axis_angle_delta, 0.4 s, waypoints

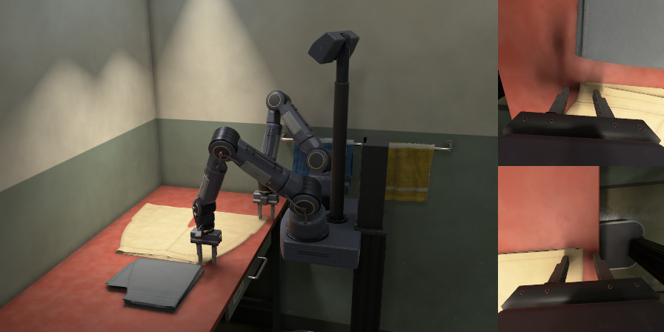R 311 -229 837, 0 0 -100, -100 0 0, 46. L 437 205 838, 0 0 -100, 100 -1 0, 46. Base. Camera -191 1757 1768, 27 -91 -32, -96 -28 -2

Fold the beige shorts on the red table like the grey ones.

right position: 0.0 0.0 -0.3; rotation: 0.03 -1.00 -0.01 0.1
left position: 0.0 0.0 -0.3; rotation: 0.19 -0.97 0.14 0.1
base: 0.0 0.0 0.0
